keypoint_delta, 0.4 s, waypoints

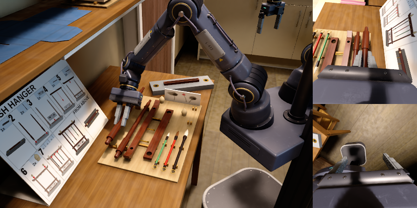R 538 459 1310, 0 100 0, 86 0 51, 110. L -135 620 786, -22 69 -69, -95 1 31, 17. Base. Camera 1498, 0 57 82, 100 1 0

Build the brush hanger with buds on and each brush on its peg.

R501500500499500500499500500 L582426580551550551518545559 B500500500
